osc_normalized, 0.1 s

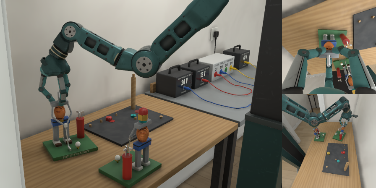R 541 267 176, -9 2 -100, -73 -69 5, 24, tips 0 -18 151, 16 9 150, -22 12 153. Camera -384 936 606, 60 -72 -34, -77 -64 2

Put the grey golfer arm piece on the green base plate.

[0.000, 0.000, 0.000, 0.000, 0.000, 0.000, 0.87, 0.000, -0.034, 0.014, 0.025, 0.015, 0.014, -0.029, 0.018, 0.017]
